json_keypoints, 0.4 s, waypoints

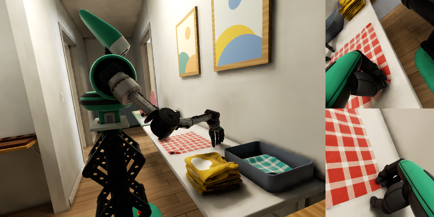R 552 -152 16, -2 -4 -100, 70 71 -4, 30, tips 15 24 124, 21 69 125, 4 69 125, -12 70 122, -28 72 109. L 287 120 22, 1 -1 -100, -7 100 -1, 0, tips 15 -41 125, 21 -53 126, 5 -49 127, -13 -47 122, -28 -49 109. Base. Camera 18 -945 408, 28 95 -16, 95 -29 -9
{"right": {"points": [553.9, -147.3, 136.2, 534.1, -170.1, 17.3, 569.4, -134.2, 15.2], "thumb": [15.0, 23.9, 124.2], "index": [21.3, 69.4, 125.2], "middle": [4.2, 69.1, 124.8], "ring": [-12.4, 69.7, 121.7], "little": [-27.6, 72.1, 109.2]}, "left": {"points": [286.6, 120.7, 141.6, 286.6, 129.8, 21.6, 288.0, 109.9, 21.7], "thumb": [14.8, -40.8, 124.7], "index": [21.2, -52.7, 126.3], "middle": [4.7, -49.0, 126.6], "ring": [-13.0, -47.2, 121.7], "little": [-28.0, -49.1, 108.7]}, "base": [0.0, 0.0, 0.000]}

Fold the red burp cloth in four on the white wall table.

{"right": {"points": [554.7, -146.0, 131.3, 534.8, -169.5, 12.6, 569.9, -133.6, 10.2], "thumb": [15.0, 24.0, 124.2], "index": [20.9, 69.4, 125.1], "middle": [4.3, 69.0, 124.9], "ring": [-12.4, 69.5, 121.6], "little": [-27.5, 71.5, 109.0]}, "left": {"points": [287.5, 120.1, 141.6, 286.4, 129.8, 21.6, 287.9, 109.9, 21.6], "thumb": [20.6, -79.8, 102.5], "index": [18.9, -29.1, 115.0], "middle": [4.7, -36.2, 119.2], "little": [-27.9, -50.0, 109.7]}, "base": [0.3, 0.0, 0.000]}
